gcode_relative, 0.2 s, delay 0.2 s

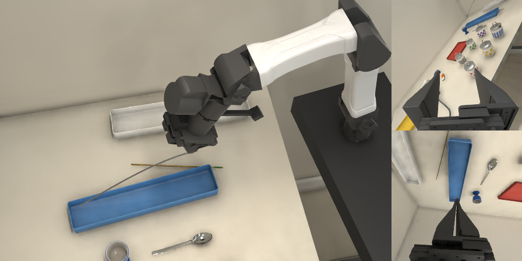R 463 -302 197, 49 -3 -87, 4 100 -1, 1. L 274 323 182, 72 -65 -24, -65 -53 -54, 75. Camera 638 286 1329, -15 -48 -86, -95 31 -1

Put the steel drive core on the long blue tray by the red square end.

T1 G91 G1 X-0.4 Y-0.9 Z-24.0 A-0.3 B0.0 C-0.1 S0.0
